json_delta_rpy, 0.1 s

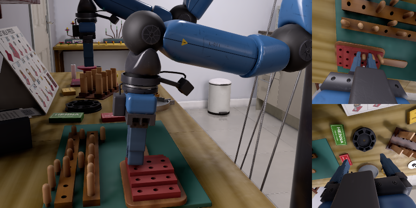R 582 -261 166, 0 0 -100, 0 -100 0, 94. L 501 287 61, 9 0 -100, -2 -100 0, 21. Base. Camera 569 869 316, -18 -95 -26, -98 18 0

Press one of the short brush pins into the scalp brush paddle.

{"left": {"grip": 0.28}}
